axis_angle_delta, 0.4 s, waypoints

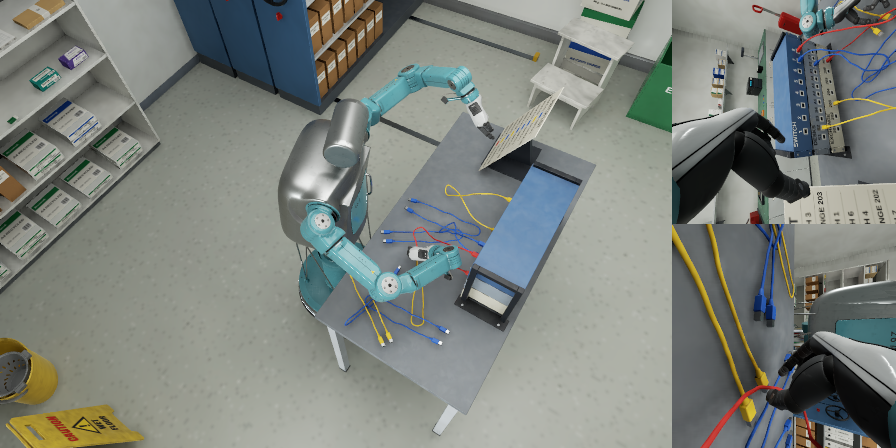R 384 -55 841, -15 60 -78, -97 -24 0, 14, tips 16 26 124, 15 68 126, 7 43 74. L 539 326 1181, 50 27 -82, -48 88 0, 46, tips 15 -5 124, 15 -88 126, 6 -44 74. Base. Camera 483 -956 2526, -23 47 -85, 95 30 -9

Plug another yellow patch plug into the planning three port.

right position: 0.0 0.0 -2.6; rotation: -0.12 -0.99 0.09 0.1; gripper: 1.4; thumb: 0.0 0.0 0.0; index: 0.0 0.0 0.0; middle: 0.0 0.0 0.0
left position: 0.0 0.0 0.0; gripper: 4.6; index: 0.0 0.1 0.0; middle: 0.0 0.0 0.0
base: 0.0 0.0 0.0
